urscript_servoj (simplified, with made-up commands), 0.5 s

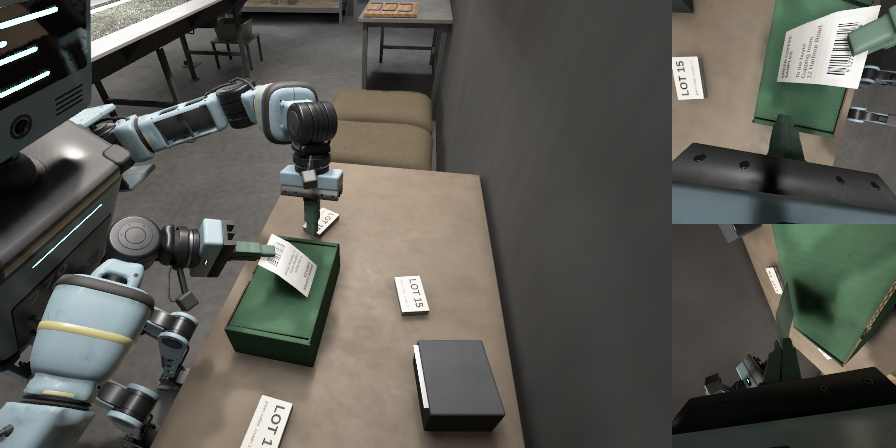R joints 120 25 -75 121 -143 73 172, 554 35 170, 75 49 -46, -53 1 -85, 0. L joints 138 30 -88 75 110 -89 -44, 610 137 145, 0 -28 -96, -100 2 0, 0. Torso joints 276. Base. Camera 772 -350 625, -16 72 -68, 98 20 -3
right: servoj([2.1006, 0.4369, -1.3128, 2.1112, -2.4943, 1.2706, 3.0065])
right: rq_move(255)
left: servoj([2.4081, 0.5228, -1.5289, 1.3132, 1.9167, -1.5597, -0.7596])
left: rq_move(255)
set_torso([0.276])
set_base([0.000, 0.000, 0.0000])

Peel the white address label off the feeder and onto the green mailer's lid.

right: servoj([2.0557, 0.4377, -1.2953, 2.1131, -2.5233, 1.2737, 2.9848])
right: rq_move(254)
left: servoj([2.4116, 0.5127, -1.5301, 1.3083, 1.9145, -1.5611, -0.7548])
set_torso([0.275])
set_base([0.000, 0.000, 0.0002])
